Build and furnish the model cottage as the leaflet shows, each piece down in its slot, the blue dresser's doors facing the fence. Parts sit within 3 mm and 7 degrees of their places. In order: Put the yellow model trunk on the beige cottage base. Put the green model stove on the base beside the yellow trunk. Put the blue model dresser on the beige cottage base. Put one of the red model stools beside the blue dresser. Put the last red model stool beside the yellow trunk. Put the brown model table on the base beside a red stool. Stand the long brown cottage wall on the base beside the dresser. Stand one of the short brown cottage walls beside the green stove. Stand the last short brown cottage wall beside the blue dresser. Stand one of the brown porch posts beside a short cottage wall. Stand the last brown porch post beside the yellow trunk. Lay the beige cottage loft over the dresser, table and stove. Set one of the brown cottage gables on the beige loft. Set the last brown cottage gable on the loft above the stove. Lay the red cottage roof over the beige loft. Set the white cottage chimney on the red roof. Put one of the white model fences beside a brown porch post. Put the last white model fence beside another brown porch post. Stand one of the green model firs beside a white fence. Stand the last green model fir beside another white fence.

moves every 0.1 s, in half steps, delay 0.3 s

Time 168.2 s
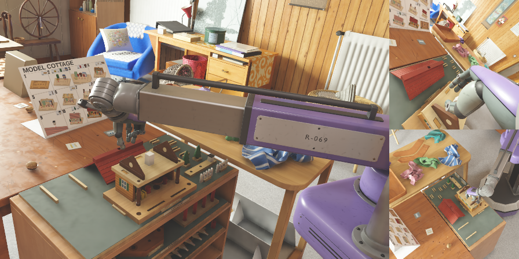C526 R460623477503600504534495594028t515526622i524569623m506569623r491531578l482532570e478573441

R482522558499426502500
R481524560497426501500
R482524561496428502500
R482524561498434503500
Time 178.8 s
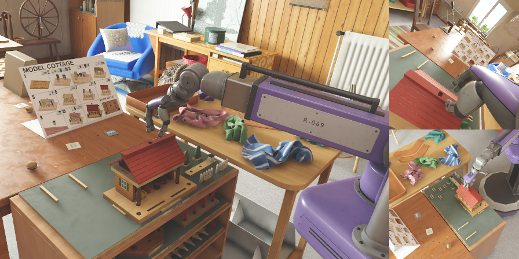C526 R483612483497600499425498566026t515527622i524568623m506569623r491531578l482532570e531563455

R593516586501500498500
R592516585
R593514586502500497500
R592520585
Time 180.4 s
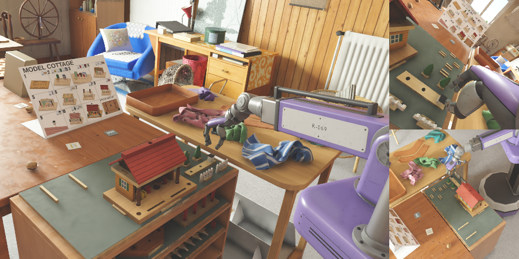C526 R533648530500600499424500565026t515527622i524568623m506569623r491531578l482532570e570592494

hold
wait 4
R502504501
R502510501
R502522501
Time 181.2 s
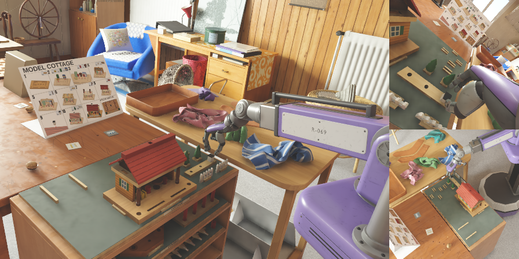C526 R533652530500600500424500565026t515527622i524568623m506569623r491531578l482532570e570596494

R503530499
R503530499
R503522499
R501514498
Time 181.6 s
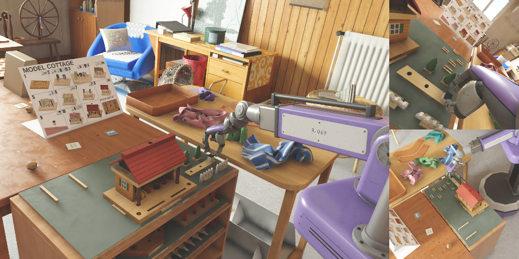C526 R533654530500600500424500565026t515527622i524568623m506569623r491531578l482532570e570598494

hold
hold
hold
Rt500503500i500498500m500497500
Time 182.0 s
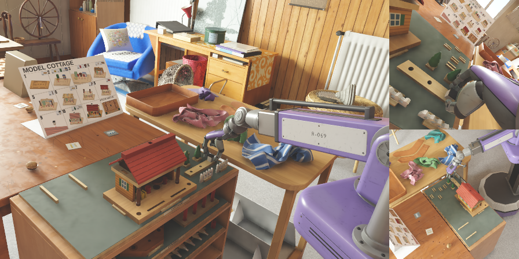C526 R533660530500600500424500565026t515527622i524568623m506569623r491531578l482532570e570602494

Rt500504500i500497500m500496500
Ri500497500m500496500
Rt499504500i500496500m500496500
Rt499503500i500496500m500496500
Rt500503500i500496500m500496500
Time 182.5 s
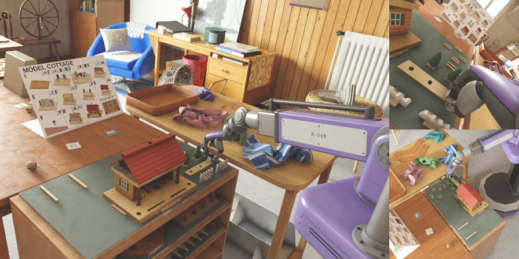C526 R533660530500600500424500565021t516529622i524566623m506566623r491531578l482532570e570602494

Rt500499500i500496499m500495500
Rt500503499i500499500m500499499
Rt501509497i499497499m500497498r500500497l501500499
Rt502516495i499496499m500495497r500499496l501499496
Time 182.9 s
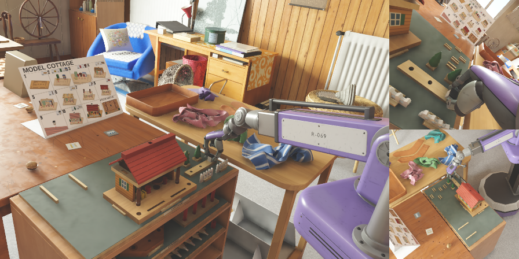C526 R533660530500600500424500565016t515531622i524563623m506562623r491531578l482532570e570602494

R502486501t502515495i499494499r500499496l502499496
R502464501i499493498m500493497r500499496l502499496
R503436499t501513495r500499496l501500496
R503410499r500499496l501499496
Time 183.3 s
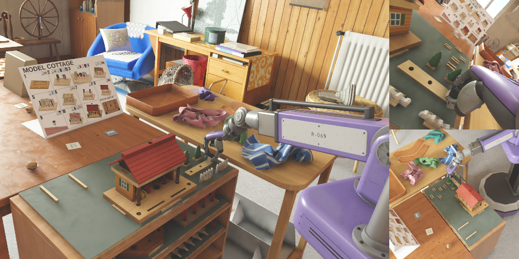C526 R533660530500600500424500565014t515533621i524562623m506562622r492531576l483531567e570602494

R501390498r500499496l501499496
R499376497r500499496l501500496
R489376488
R472384471r500499496
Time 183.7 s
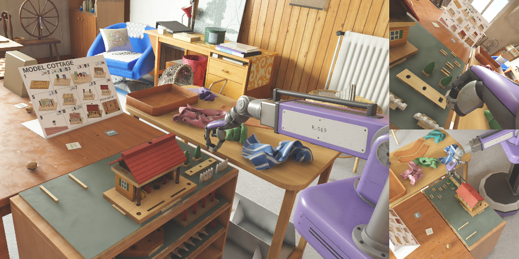C526 R533646530500600500424500565013t515533621i524562622m506561622r492529572l484530562e570593494

R448404449500500500500r500499496l500500498
R427428430
R414452417
R410466411r500500497l500501500
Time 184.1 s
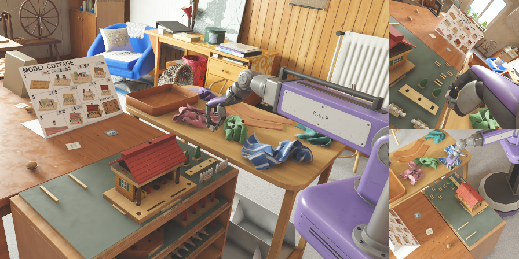C526 R530622526500600500424500565013t515533621i524562622m506561622r492528568l484531559e568574491

R409472410
R410472411
R410474411
R410474411
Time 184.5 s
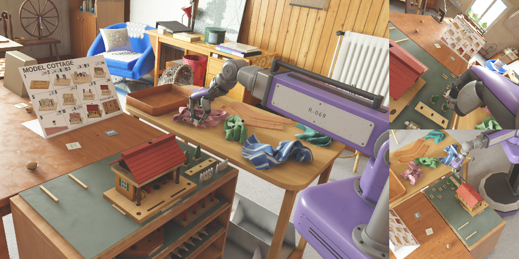C526 R513613510501600500424500565013t515533621i524562622m506561622r492528566l483531557e555565478

R414476417
R421480421
R431492431
R443510441
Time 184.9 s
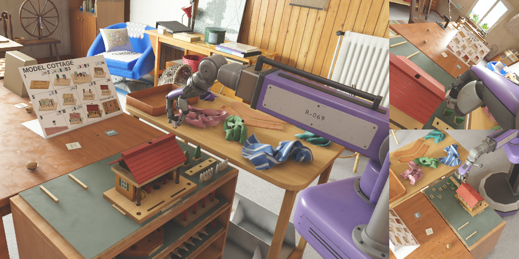C526 R494608493500600501424500565013t515533621i524562622m506561622r492528565l483531557e540561464

R461526461
R480536479
R493528493
R501514498
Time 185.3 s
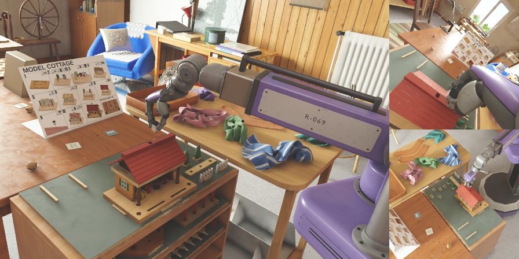C526 R481608480500600500424500565013t515533621i524562622m506561622r492528565l483531557e528560454

hold
R503498499
hold
hold
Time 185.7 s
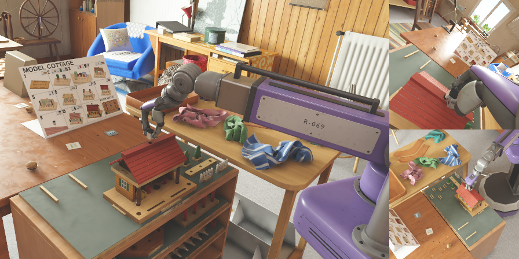C526 R479613478500600500424500565013t515533621i524562622m506561622r492528565l483531557e525564451

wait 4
R502502501499498502500
R501506503497496501500
R502508504
R503506502
R503506499
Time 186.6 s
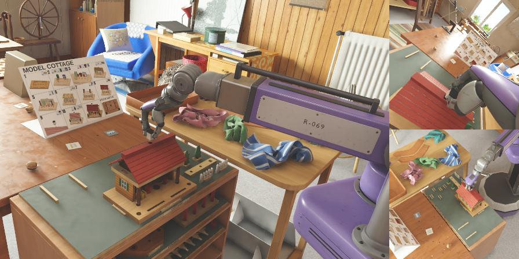C526 R479614478500600500424500565013t515533621i524562622m506561622r492528565l483531557e525564452

R503508499
R503510499
R503510499
hold
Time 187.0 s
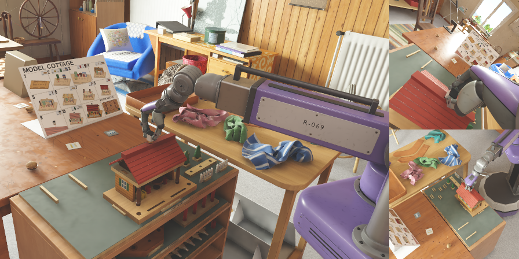C526 R479615478500600499423501564013t515533621i524562622m506561622r492528565l483531557e525566453

hold
R502498501
hold
hold
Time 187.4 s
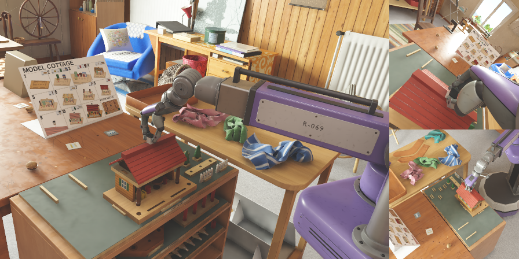C526 R479617478500600499423501564013t515533621i524562622m506561622r492528565l483531557e526567452

hold
Rt500507498i500497500m500496499
Rt500501500i500501500m500501500r500500501
Rt500499500r500500501
Rr500500499
Rt500499500i500501500m500501500r500500499
Rt500499500i500503500
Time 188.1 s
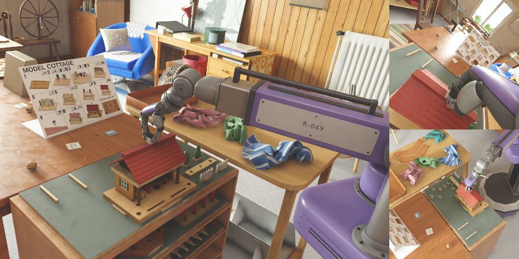C526 R479617478500600499423501564015t515533622i524563623m507562623r492528565l483531557e525567453

Rt500496500i500505500m500504500
Ri500503500
Rm500504500r500500503l500499505
Rt500498500r499503507l499500505
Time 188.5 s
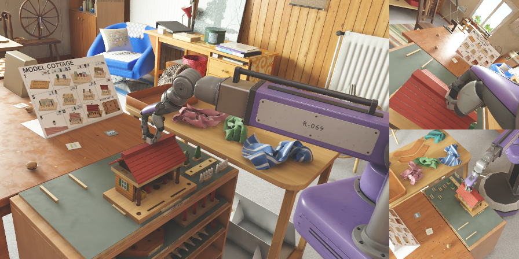C526 R479617478500600499423501564018t515531622i524564623m507564623r492528565l483531557e525567453

Ri500501500r499502507l499501507
Rr499501505l500500505
Rr500501506l500501508
Rr500501503l500500505
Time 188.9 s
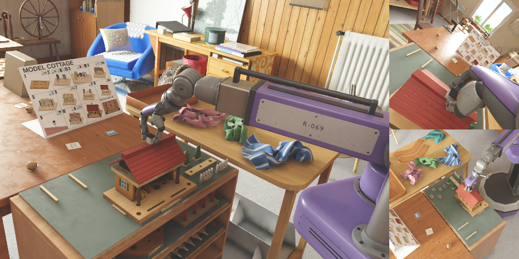C526 R479617478500600499423501564025t515528622i524567623m507568623r492528569l483531560e525567453

Rr500501503l500500504
Rl500501502
R503484499l500501502
R503464499l500501502
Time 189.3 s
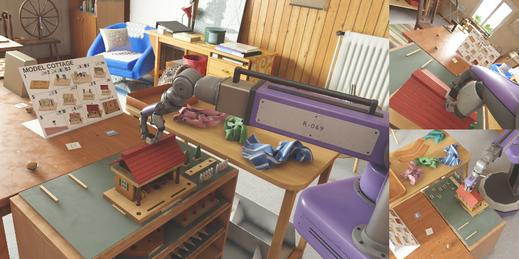C526 R479617478500600499423501564026t515527622i524568623m507568623r491530576l482531568e525567453

R516454516502500501500
R537460545503500502500
R561476574507500507500
R574492590511500512500
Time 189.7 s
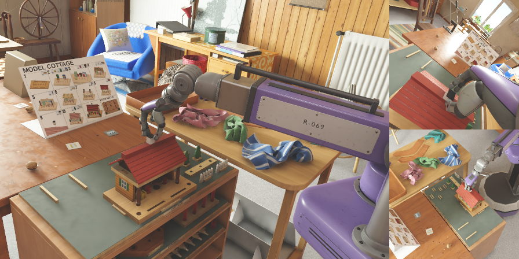C526 R479613478500600499423501564026t515527622i524568623m507568623r491531578l482532570e526565453

R583500598513502516500
R584504600515502517500
R586506601516502516500
R583510598516502516500
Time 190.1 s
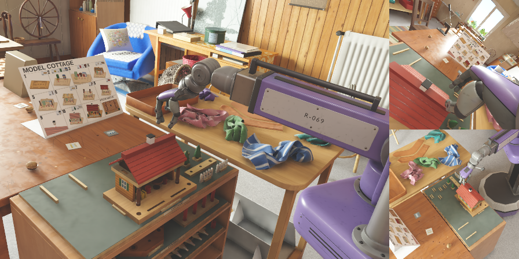C526 R490609493494600504423493564026t515527622i524568623m507568623r491531578l482532570e536562461

R579526596514502515500
R573550587512502511500
R556580567
R533606537503502502500
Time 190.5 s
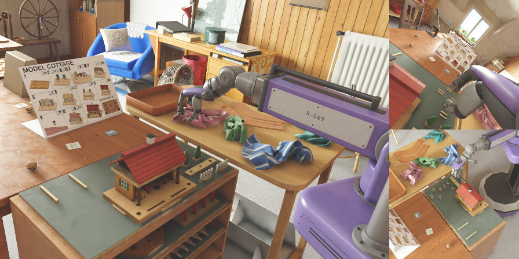C526 R506611513483598514426478563026t515527622i524568623m507569623r491531578l482532570e554567472

R514618515
R505612503
R503594499
R501580498
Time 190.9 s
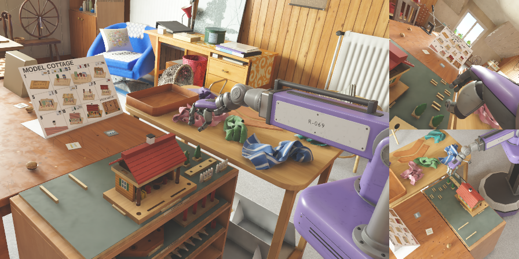C526 R515628525479596518427472562026t515527622i524568623m507569623r491531578l482532570e564581481

R501554498
R503526499
R503504499
hold
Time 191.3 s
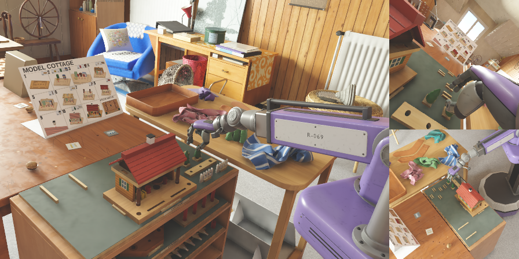C526 R516647525479596518427472563026t515527622i524568623m507569623r491531578l482532570e564598482

hold
B499499500
B495493500
B486481500
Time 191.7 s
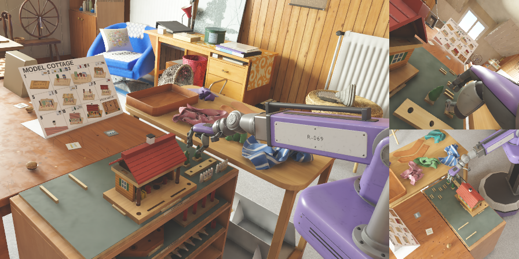C526 R516649525479596518427472563026t515527622i524568623m507569623r491531578l482532570e564601482

B476468500
B470460500
B468458500
B470461500
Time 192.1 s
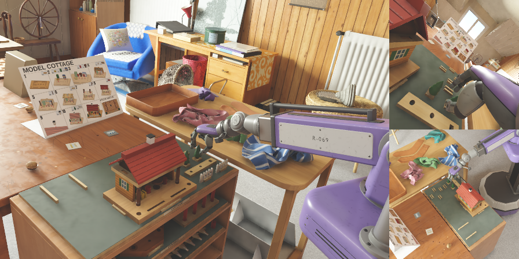C526 R521649524479596518427473563026t515527622i524568623m507569623r491531578l482532570e568601482

B476470500
B486481500
hold
hold
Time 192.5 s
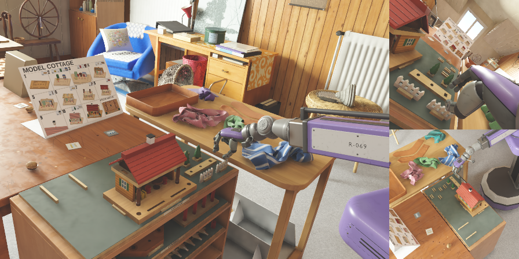C526 R542648519479596518427472563026t515527622i524568623m507569623r491531578l482532570e588601477

hold
hold
hold
R500508500
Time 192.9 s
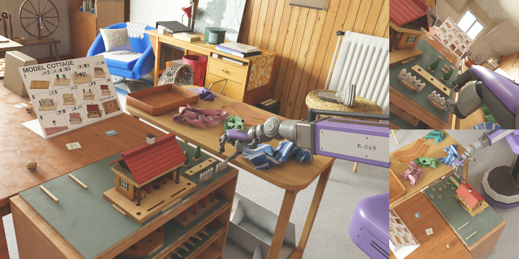C526 R546649519479596518427472563026t515527622i524568623m507569623r491531578l482532570e594601476

R496518499
R496522499
R497516501
R500508500
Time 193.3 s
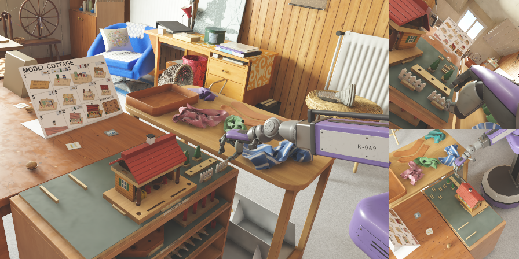C526 R546650519479596518427472563026t515527622i524568623m507569623r491531578l482532570e594601476

hold
hold
hold
hold
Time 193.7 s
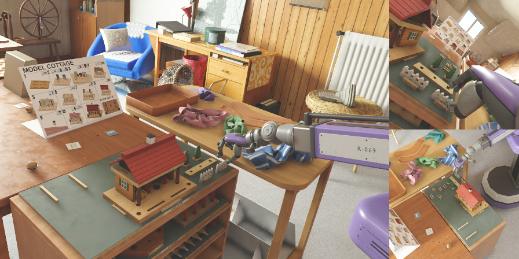C526 R545653519479596518427472563026t515527622i524568623m507569623r491531578l482532570e593604476

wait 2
R503504499t500501500i500498500m500499500
R506510499t501506499i500495499m500497499r500500498l501500500
R506518499t500501500i500499500m500499500r500501500l500500501
R503524499
R502530501
R503530499
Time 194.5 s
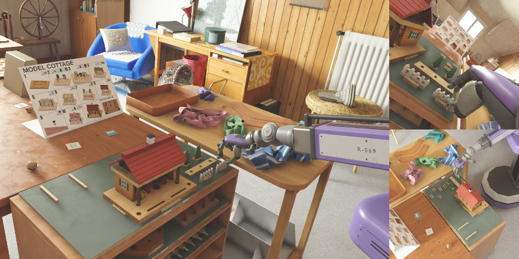C526 R545654519479596518427472563022t515529621i524565623m507567622r491531578l482532570e593605476

R508522496r500499499
R510514492
hold
hold
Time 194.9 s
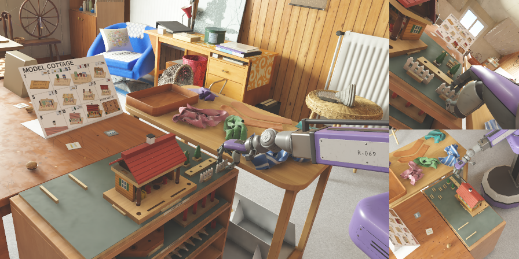C526 R545660519479596518427472563024t515528622i524567623m507567623r491532579l482532570e593610476

hold
Rt501507500
Rt504525494
hold
hold
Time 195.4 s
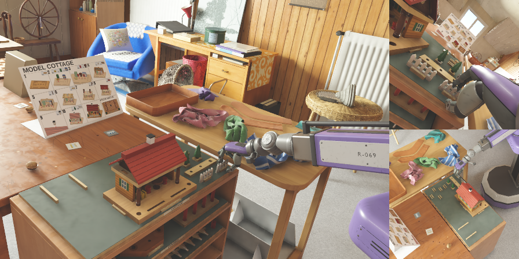C526 R546662518479596518427472563024t515528622i524567623m507567623r491531578l482532570e594611476

hold
Rt500506498
Rt500508497
Rt500510496
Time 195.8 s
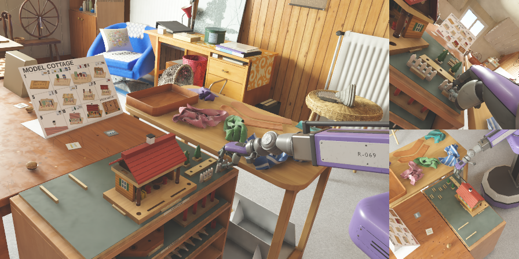C526 R546662518479596518427472563003t519550617i524568623m507568623r491531578l482532570e594611476

Rt501510495
Rt501510494i500497500
Rt501509492
hold
